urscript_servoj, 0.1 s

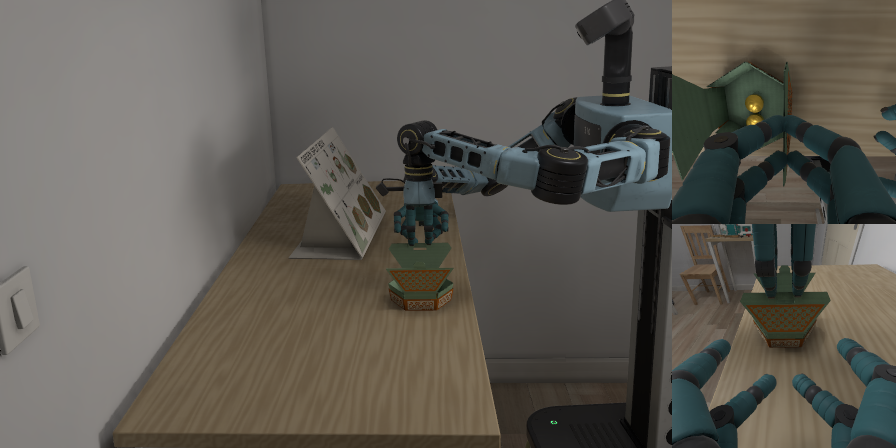R joints 50 17 -53 83 94 -50 42, 529 115 96, 10 92 -37, 99 -11 0, 93, tips 19 -55 131, 19 55 131, -19 16 131, -19 -15 131. L joints 90 42 -80 82 88 -101 123, 544 233 123, 1 2 -100, -11 -99 -2, 0, tips 19 5 131, 19 -5 130, -19 -4 129, -19 10 130. Torso joints 614. Base. Camera 691 1773 633, 2 -96 -29, -100 0 -6
servoj([0.8777, 0.3009, -0.9188, 1.4500, 1.6348, -0.8788, 0.7353]) # right
rq_move(43) # right
set_thumb([0.019, -0.055, 0.131]) # right
set_index([0.019, 0.055, 0.131]) # right
set_middle([-0.019, 0.016, 0.131]) # right
set_ring([-0.019, -0.015, 0.131]) # right
servoj([1.5780, 0.7327, -1.3898, 1.4324, 1.5280, -1.7629, 2.1533]) # left
rq_move(255) # left
set_thumb([0.019, 0.005, 0.131]) # left
set_index([0.019, -0.005, 0.130]) # left
set_middle([-0.019, -0.004, 0.129]) # left
set_ring([-0.019, 0.010, 0.130]) # left
set_torso([0.614])
set_base([0.000, 0.000, 0.0000])

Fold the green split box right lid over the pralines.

servoj([0.8784, 0.2999, -0.9187, 1.4478, 1.6354, -0.8794, 0.7344]) # right
set_index([0.019, 0.054, 0.131]) # right
servoj([1.5325, 0.8082, -1.3514, 1.3997, 1.5826, -1.7099, 2.0539]) # left
set_thumb([0.019, 0.001, 0.128]) # left
set_index([0.019, 0.001, 0.127]) # left
set_middle([-0.019, 0.001, 0.127]) # left
set_ring([-0.019, 0.004, 0.128]) # left
set_base([0.000, 0.000, 0.0001])
